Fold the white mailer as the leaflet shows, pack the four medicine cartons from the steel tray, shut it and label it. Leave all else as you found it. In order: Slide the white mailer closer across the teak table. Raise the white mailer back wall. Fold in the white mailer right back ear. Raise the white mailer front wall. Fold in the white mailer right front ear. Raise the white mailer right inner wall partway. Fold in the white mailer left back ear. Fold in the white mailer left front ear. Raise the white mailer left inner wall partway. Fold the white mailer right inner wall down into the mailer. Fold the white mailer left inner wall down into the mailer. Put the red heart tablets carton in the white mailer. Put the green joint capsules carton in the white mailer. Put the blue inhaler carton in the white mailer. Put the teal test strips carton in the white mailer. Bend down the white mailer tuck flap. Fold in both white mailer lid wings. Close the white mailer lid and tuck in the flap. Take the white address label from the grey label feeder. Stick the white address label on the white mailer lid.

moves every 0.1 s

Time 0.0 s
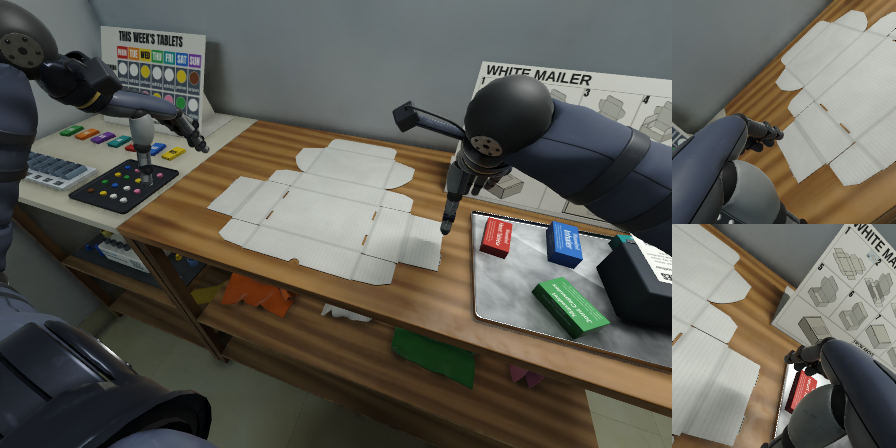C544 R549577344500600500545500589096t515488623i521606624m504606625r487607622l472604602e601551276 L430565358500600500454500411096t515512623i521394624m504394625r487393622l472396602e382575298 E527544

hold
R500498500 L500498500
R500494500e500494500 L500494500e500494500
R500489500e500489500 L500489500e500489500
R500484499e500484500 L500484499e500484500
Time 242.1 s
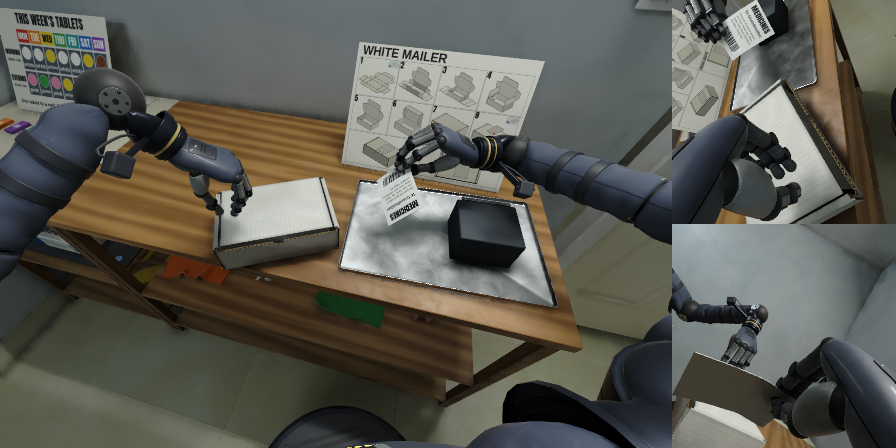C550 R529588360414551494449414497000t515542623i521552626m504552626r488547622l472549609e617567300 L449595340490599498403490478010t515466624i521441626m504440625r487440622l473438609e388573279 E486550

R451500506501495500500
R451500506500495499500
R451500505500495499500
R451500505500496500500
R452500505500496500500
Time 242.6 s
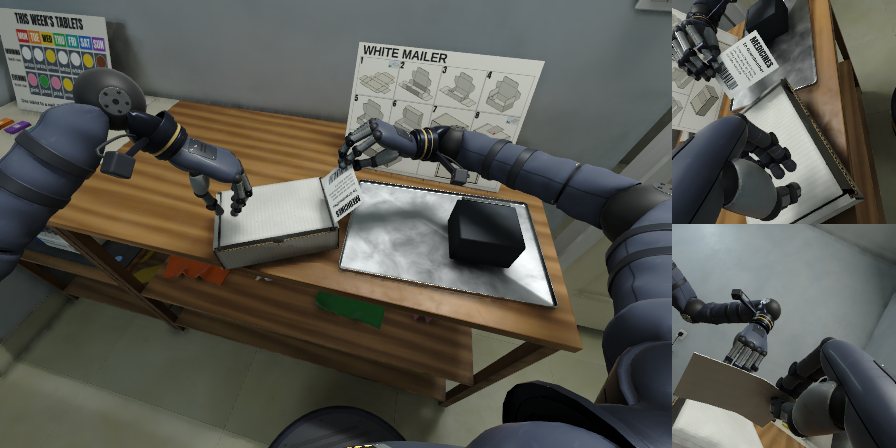C550 R502588363416552486449414491000t515542624i521553626m504553626r488547622l472549609e601572315 L449595340490599498403490478010t515466624i521441626m504440625r487440622l473438609e388573279 E486550

R452502505500495499500
R451506505500495499500
R452510505500496500500e457504520
R456512505501497500500
R464511504501497500500
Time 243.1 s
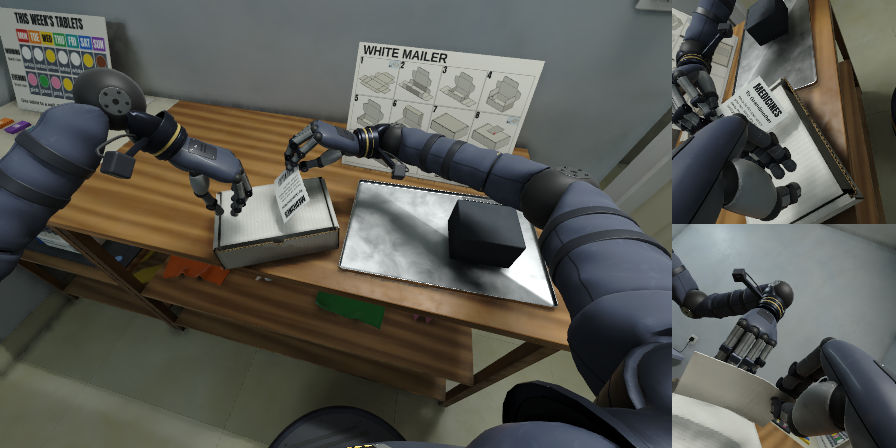C550 R476592366418552478449415486000t515542624i521553626m504553626r488547622l472549609e578574326 L449595340490599498403490478010t515466624i521441626m504440625r487440622l473438609e388573279 E486550

R479507502
hold
R501500500
hold
hold
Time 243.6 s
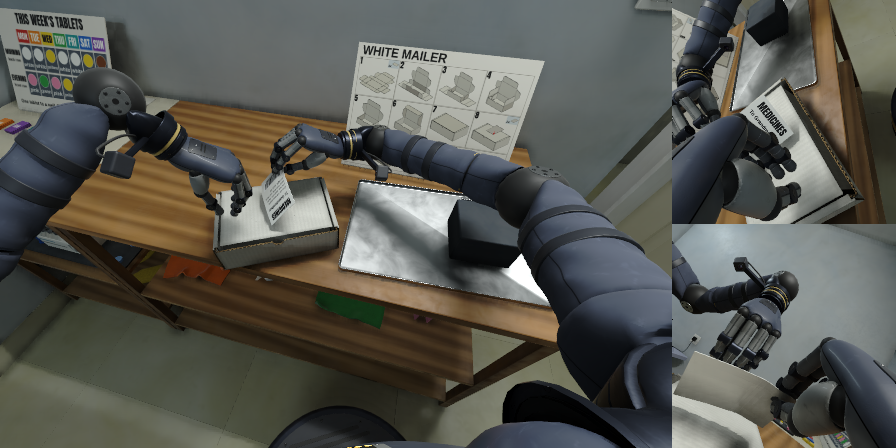C550 R470594366418552477450415485000t515542624i521553626m504553626r488547622l472549609e572576327 L449595340490599498403490478010t515466624i521441626m504440625r487440622l473438609e388573279 E486550

hold
R500506500
R501513500
R504514500
R507512501
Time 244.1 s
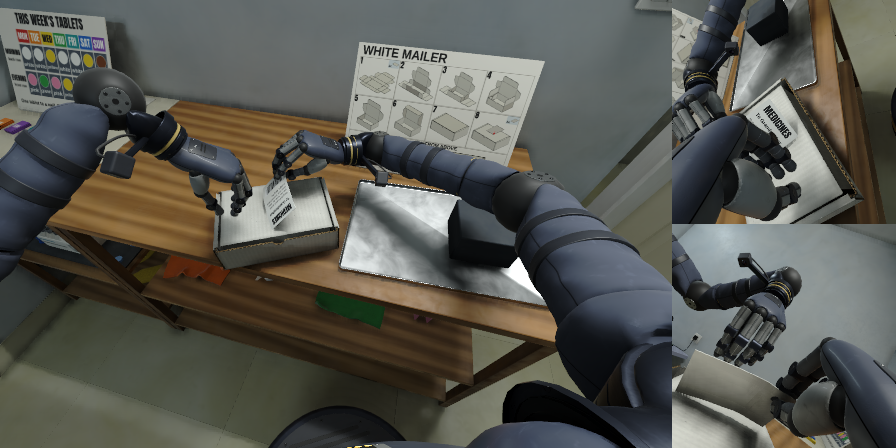C550 R471598366418552477450415486000t515542624i521553626m504553626r488547622l472549609e572578327 L449595340490599498403490478010t515466624i521441626m504440625r487440622l473438609e388573279 E486550

R509512502
R509513502
R507514502
R505513501
R503508500
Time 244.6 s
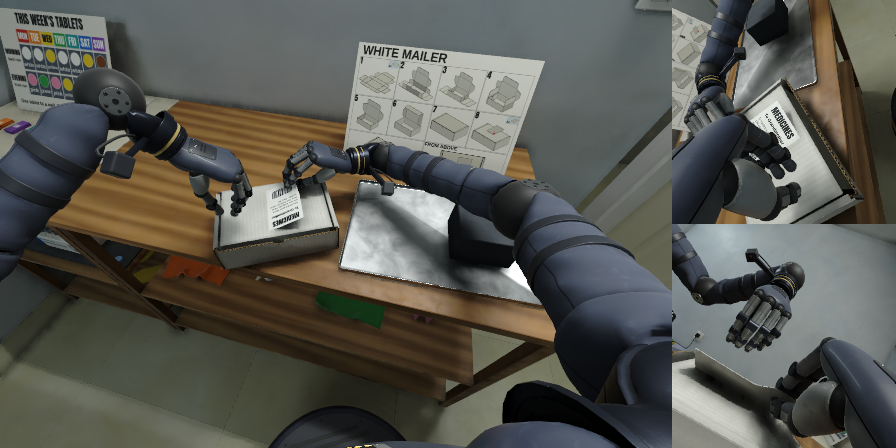C550 R475605367418552477450415486000t515542624i521553626m504552626r488547622l472549609e572581326 L449595340490599498403490478010t515466624i521441626m504440625r487440622l473438609e388573279 E486550

hold
R500500500
hold
L502500501
L511502503
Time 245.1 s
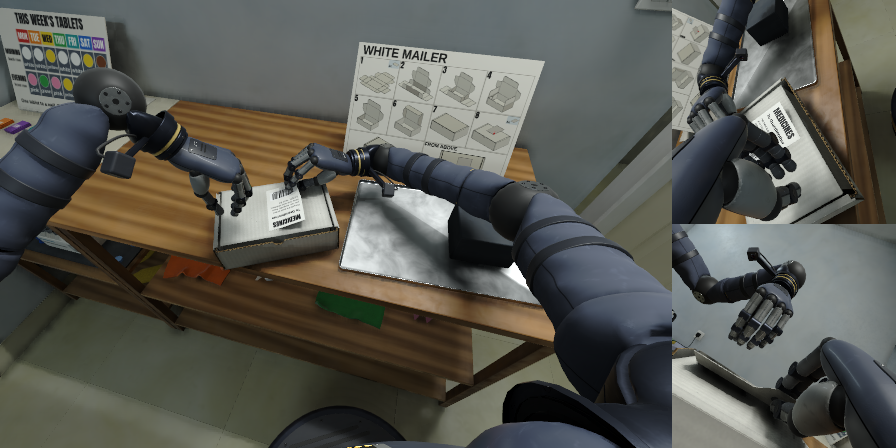C550 R475606367418552477450415486000t515542624i521553626m504553626r488547622l472549609e572581326 L450595340490599498403490478010t515466624i521441626m504440625r487440622l473438609e388573280 E486550

R499500500 L521505504
R499500500t501511496i499489495 L526509505499501500500
R499500500 L526512506
R498500500 L524514506
L520514504
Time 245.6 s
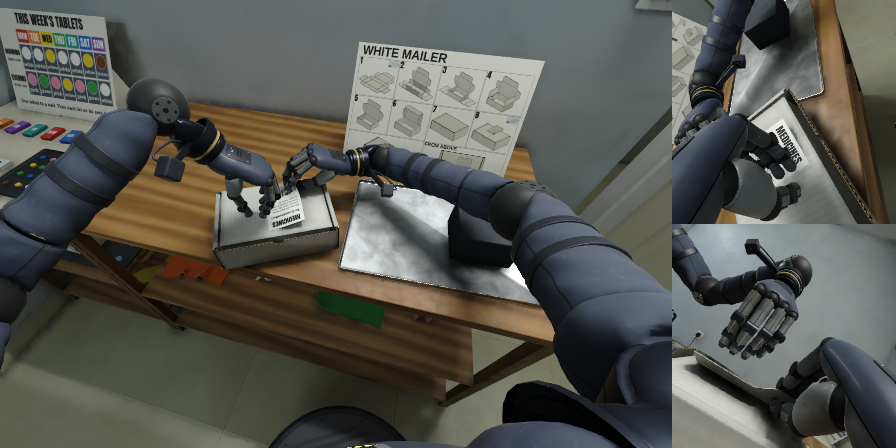C550 R474606367418552477450415486000t515542624i520552625m504552626r488547622l472549609e571581326 L462600343490599497403489479010t515466624i521441626m504440625r487440622l473438609e396576285 E486550

R499499499 L512509502
hold
hold
hold
hold
Rt501509497i500492497m500496498
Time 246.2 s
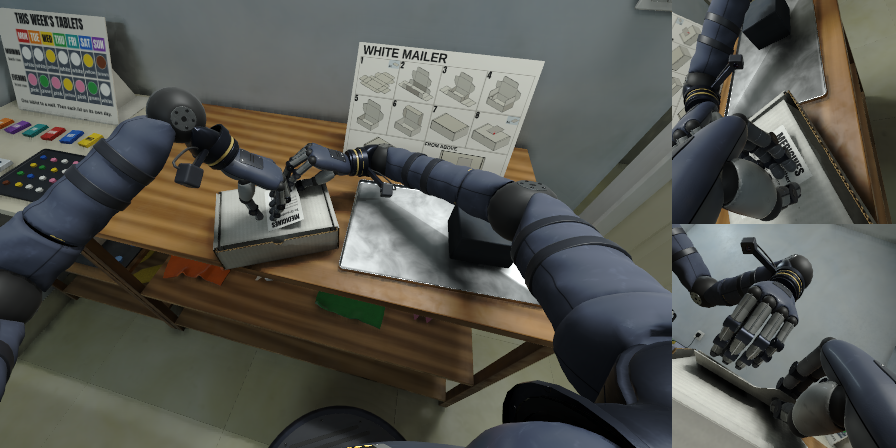C550 R474606367418552477450415486000t515542624i520552625m504552626r488547622l472549609e571581326 L465603344490599497403490479010t515466624i521441626m504440625r487440622l473438609e398577286 E486550

Rt500503499i500497499m500498499 L500501500
Rt500499500i500501500m500501500r500501500l500501500 L500502500
Rt500498500i500502500m500502500r500503500l500503500 L500503500
Rt500497500i500503500m500504500r500504500l500504500 L500504500
Rt500496500i500504500m500505500r500505500l499505500 L500506499
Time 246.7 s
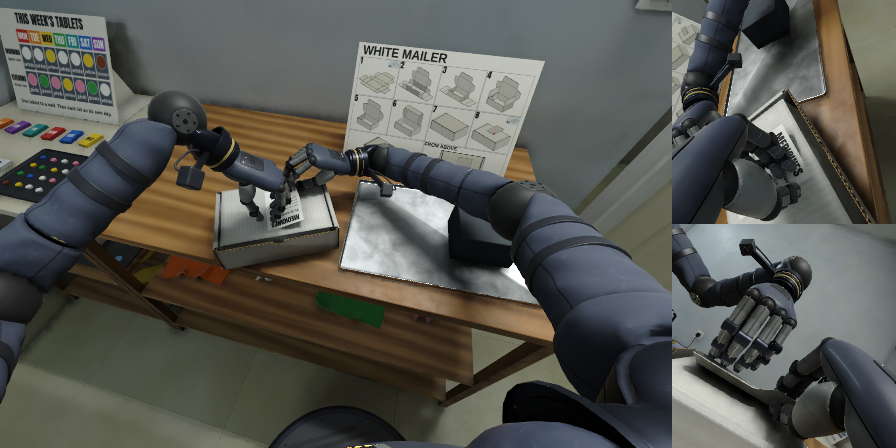C550 R474606367418552477450415486000t515540624i520554625m504554626r488548622l472550609e571581326 L465604344490599497403490479010t515466624i521441626m504440625r487440622l473438609e398578286 E486550

Rt500491500i500507500m500507500r500508500l500512500 L500507499
Rt500491500l500510500 L500509500
Rt501491501i501504500r500508500 L499510500
Rt501491501r500506500l501504500 L500510500
L499508500
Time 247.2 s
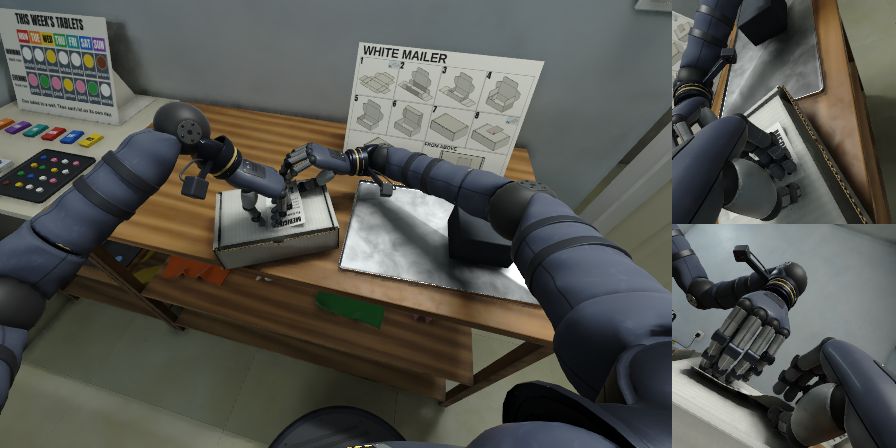C550 R474605367418552477450415485013t515533623i521561625m504561626r488560621l472563609e571581326 L465608344490600498403490479009t515466624i521442625m504441625r487440622l473438609e398580286 E486550

Rt501492502 L498508500
Li500497501
Rt501492502 Lm500498501
Li500496501
hold
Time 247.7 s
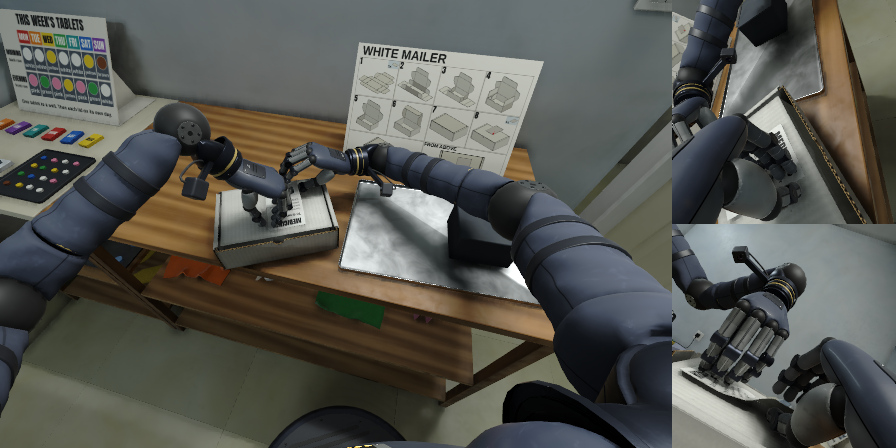C550 R474605368418552477450415485014t515532624i521562625m504561626r488561621l473564609e571581326 L465608344491600498403491479009t515466624i521443625m504442625r487440622l473438609e398580286 E486550

Rt500492502
Rt500491502 Li500495502m500497502
R500503502t500489502i500502500m500502500r500502500l500502500
R499502506
R498501511t500486502i500503500m500503500r500504500l500503500 Li500494502m500497502
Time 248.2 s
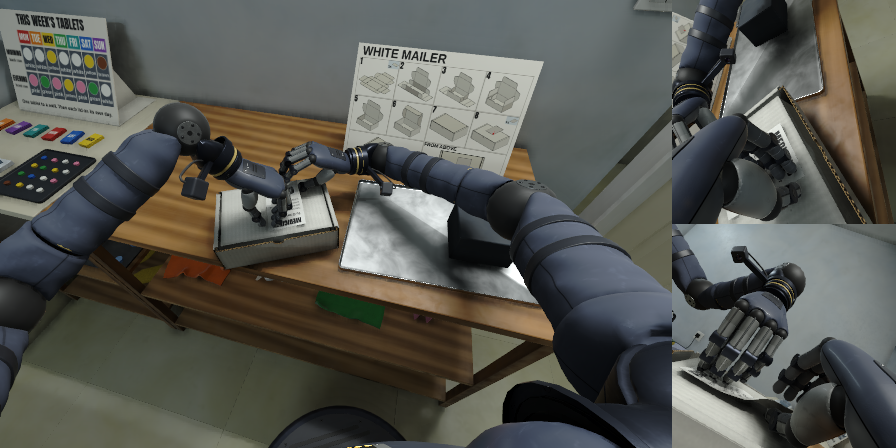C550 R474605368418552477450415485017t517531624i521563625m504563626r488563621l473566609e570581327 L465607344491600498403491479009t515466624i521442625m504441625r487440622l473438609e398580286 E486550

R498500515t498486501 Li500494501
R500500517t494485501i500504500m500504500r500504500l500504500
R505499518t491486500l500503500
R511497518t489485500i500504500m500504500r500503500l500503500 Lm500497502
R519494517t487486499i500503500m500503500r500503500l500503500
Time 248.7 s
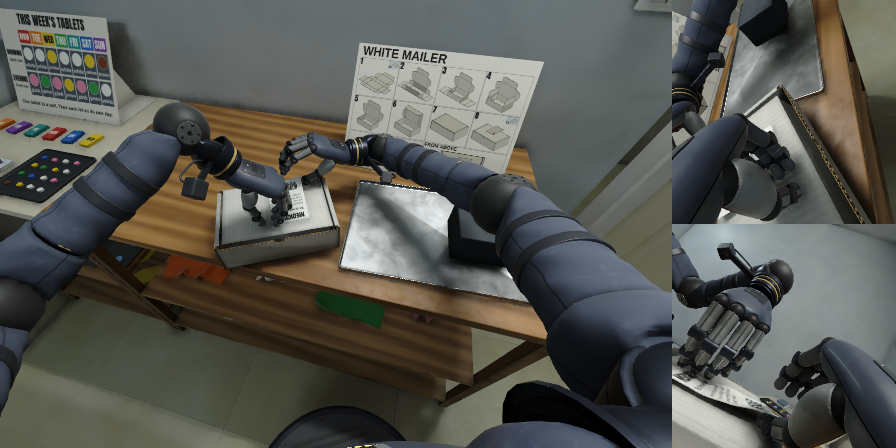C550 R475603375418552477450415486030t521522625i521568625m504568626r488568621l473570609e564579329 L465608344491600498403491479011t515466624i520439625m504441625r487440622l473438609e398580286 E486550

R528489514t488487499i500504500m500504500r500504500l500504500 L499508500m499496502
R535484507t492487498i500506500m500506500r500507500l500507500 Li501497501
R537479501i500506500m500506500r500506500l500506500 Li501497502
R536479497t500492499i500508500m500508500r500508500l500508500 Li501497502
R530482496t502496500 Li501497502m500495502
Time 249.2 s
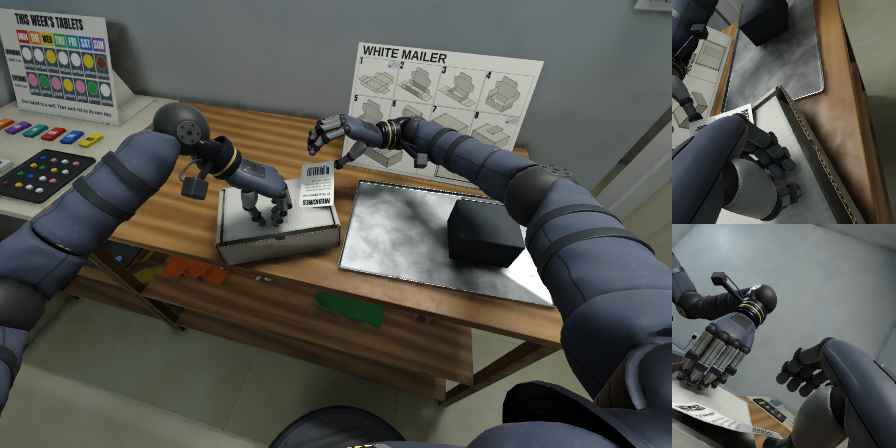C550 R493594377418553478449415485055t508505623i521576625m504576626r488576622l473579610e577574327 L465607344491600498403491479010t515466624i521440626m504441626r487440622l473438609e397580285 E486550

R517489497t503499500 Li501497501
R505496499t504502501 Lm500496501
Rt504504501 Lm500496501
Rt504506501
Rt503506501
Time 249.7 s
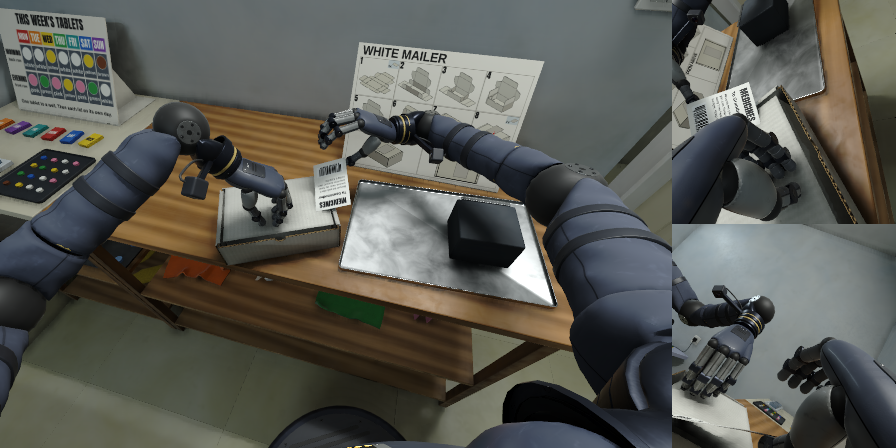C550 R498591376418552477450415485057t514507624i521579625m504579626r488580621l473582610e582573326 L465607344491600498403491478011t515466624i521440626m504440625r487440622l473438609e398580285 E486550

Rt502506500
R499501502t501505500
Rt501504500 Li501498501m500498501
hold
R500501501t500502500 Li501498500
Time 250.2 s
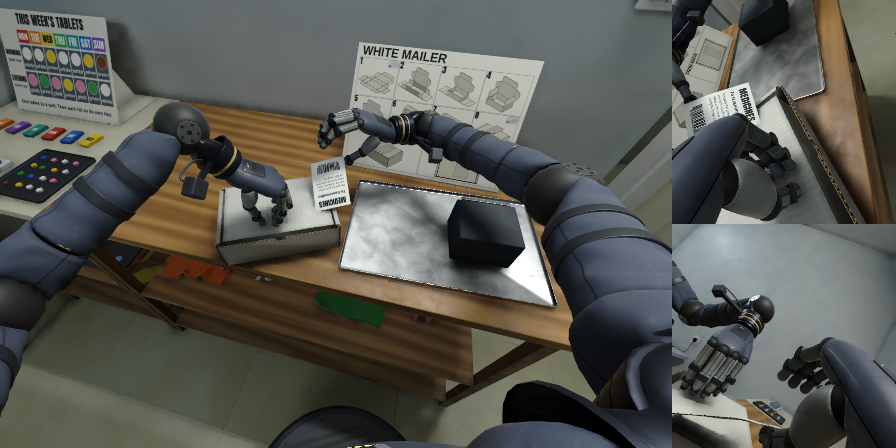C550 R498591377418552477450415485050t516514624i521579625m504579626r488580621l473582610e581573326 L465607344491600498403491478011t515466624i521441626m504440625r487440622l473438609e398580285 E486550

hold
hold
Rt499500500 Lm500498501
R499500500t499505500i500492500m500494499r500495500l500493500 L498505498
R499499500i500490500l500490500 L498500498i500498501
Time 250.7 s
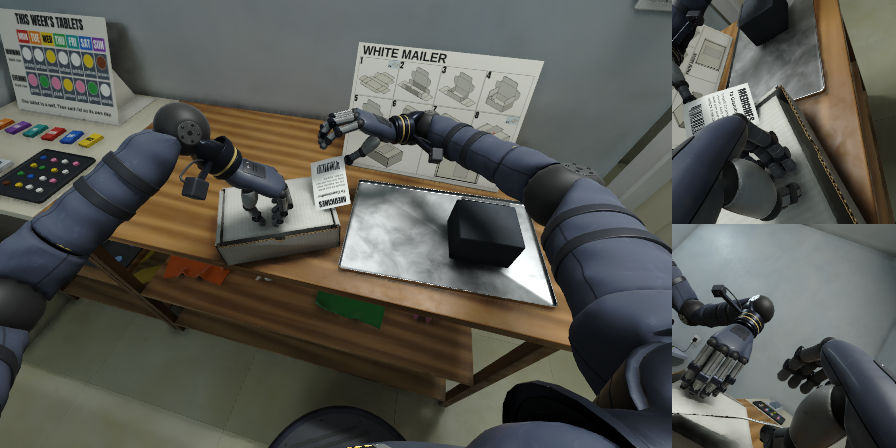C550 R498591377418552477450415485047t515516624i521578625m504578626r488579622l472581610e581573326 L465608344491600498403491479011t515466624i522440625m504440625r487440622l473438609e398580285 E486550

R500498500t500512500i500488500m500488500r500488500l500490500 L498494499m500499502
R500497500t500511500i500488500m500489500r500488500l500490500 L499488500
Rt500503500i500495500m500495500r500495500l500496500 L500486500i499501500m500502500
R498498499t500503500i500494500m500495500r500495500l500495500 L500489499i499502500m500502499
R488499497t500503500i500494500m500495500r500495500l500494500 L498492499
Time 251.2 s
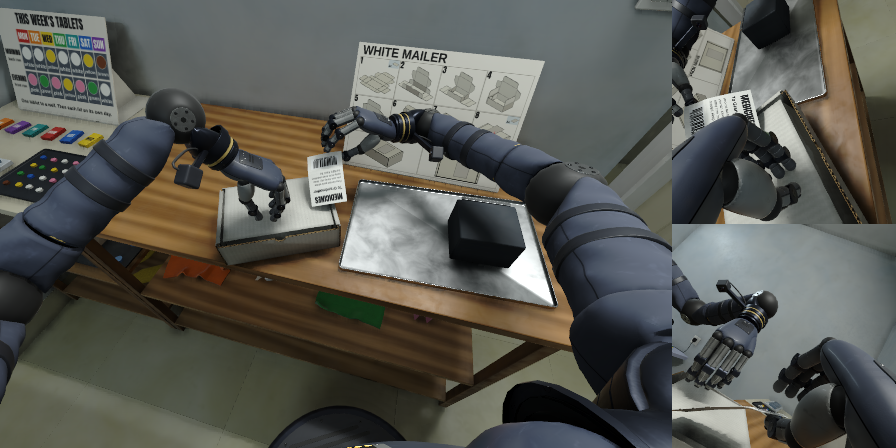C550 R497590376418552477450415485024t515526624i521563626m504566625r488567622l472568610e581572326 L465602344490599497403490479012t515466624i521439626m504440626r487440622l473438609e398577286 E486550

R474499492500501500500 L493495499i500501499m500501499
R463500488t500505500i500494500m500495500r500495500l500494500 L488496498
R459501487500501500500t500505500i500494500m500495500r500495500l500494500 L485497497
R459505487500501500500t500505500i500494500m500495500r500495500l500494500e486502504 L486498497
R461510488500501500500t500505500i500494500m500495500r500495500l500494499 L488498497
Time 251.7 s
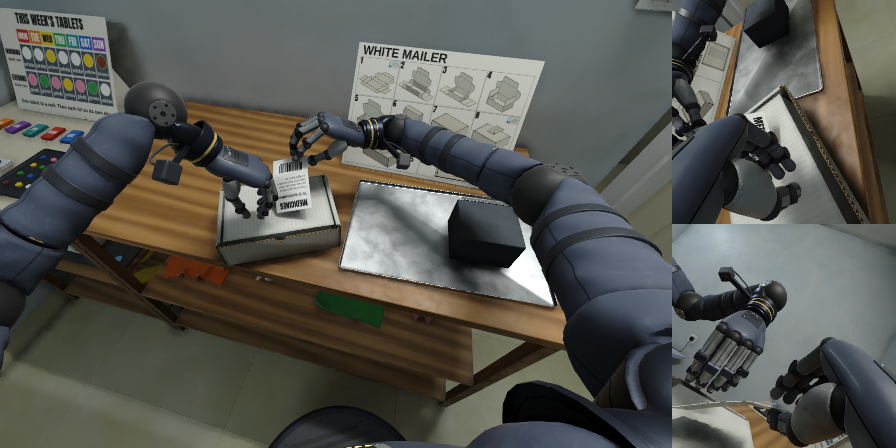C550 R479591371418553478449415486008t515533624i521554626m504557625r488558622l472558610e576574327 L459600343490599497403490479010t515466624i521440625m504441625r487440622l473438609e394576284 E486550

R471513491t500505500m500495500r500495500l501495499 L494497499
R485515495t500505500m500495500r500495500 L502496502
R498516499t500505500m500496500r500496500 L510495505500501500500
R505515501t500505498i499496498m500499499r500493500l500496500 L518495507500502500500
R508514502t501511496i499492497m500498498 L521497508e514493513
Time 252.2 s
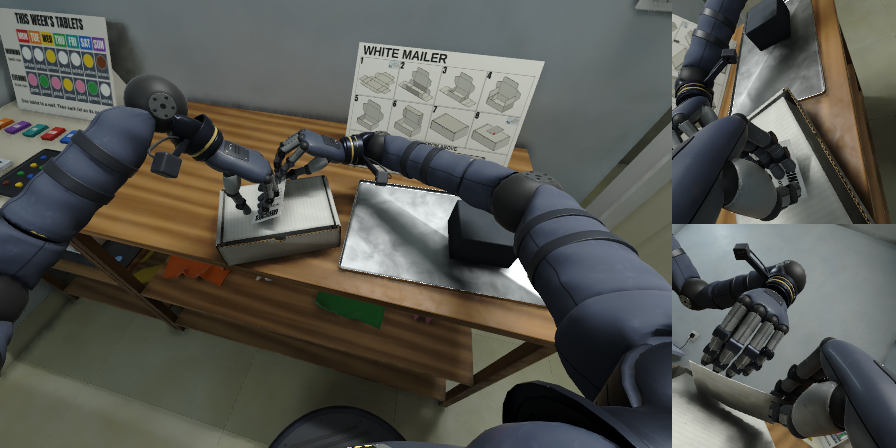C550 R471598368418552479449415487000t515538625i521551626m504552626r488551622l473552609e571578327 L461598344490599497402490480010t515466624i521440625m504441625r487440622l473438609e397575286 E486550

R509513502t502516493i499489495m500497497 L522500506
R509514501t502515494i499490496 L520504504
R508515501i499489496m501496498 L518506503
R505512501 L512505502
L505503501
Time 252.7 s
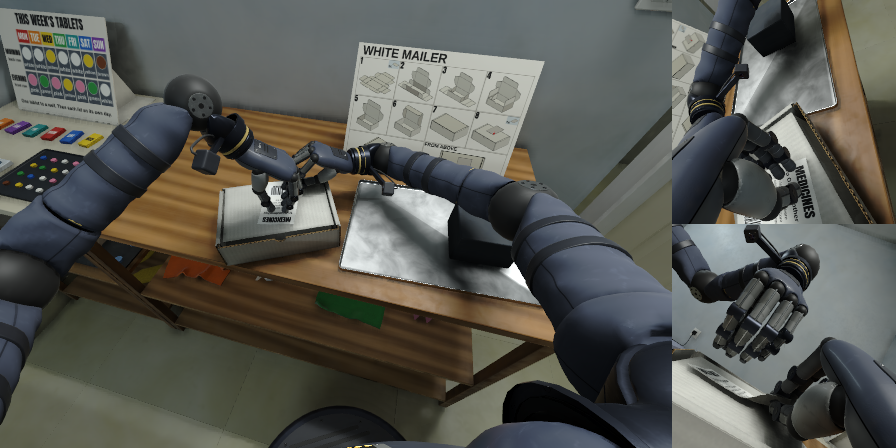C550 R475606369418552479449415487000t515540624i521549625m504552625r488547622l473549609e571581326 L471600347490599497402490481011t515466624i521440625m504441625r487440622l473438609e403575291 E486550

L501501500
R500500499t501515494
hold
L493500500
L481501500
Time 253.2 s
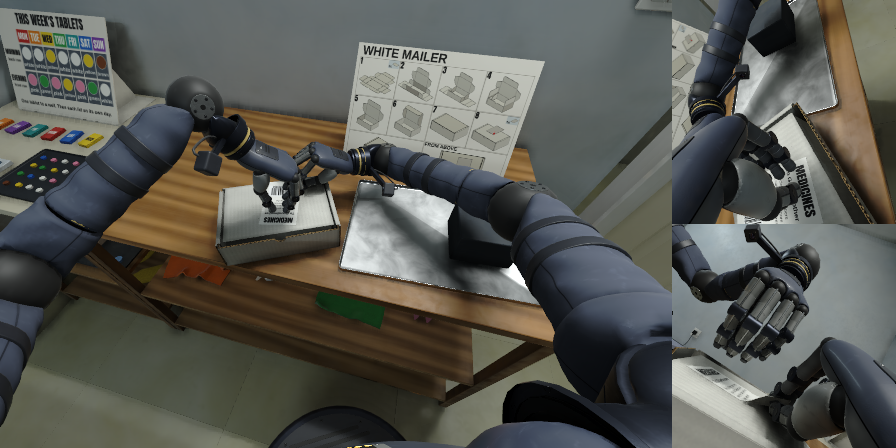C550 R475606369418552479449415487000t515539624i522549625m505552625r488547622l473549609e571581326 L471600347490599497402490481011t515466624i521440625m504441625r487440622l473438609e402575290 E486550

L471503500
L466504500
L463506500
L463509500
L471511499
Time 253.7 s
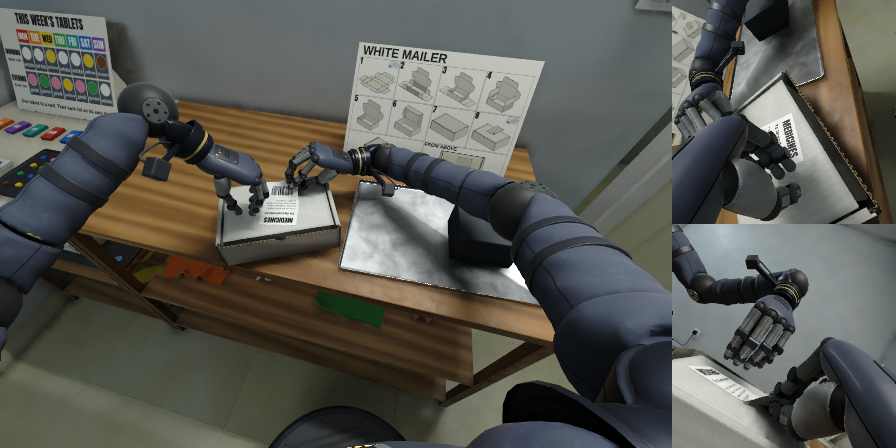C550 R476606369418552479449415487000t515539624i522549625m505552624r488547622l473549609e571581326 L452603347490600498402490480011t515466624i521440625m504441625r487440622l473438609e393576283 E486550

L484513499
L494512500
R500499500 L499510500
R499497499t503515495 L500506500
R499493498
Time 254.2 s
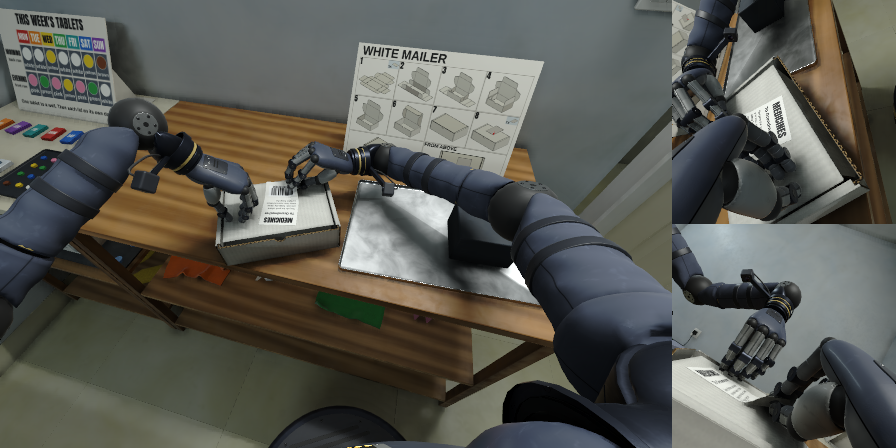C550 R475606369418553479449415486000t515539624i522548625m505552625r488547622l473549609e571581326 L448608347491600498402490480009t515466624i521441625m504442625r487440622l473438609e391579281 E486550

R499490497 Li500499501
R499491496 L499505500m500498501
R499494497
R499498498 Lm500497501
hold
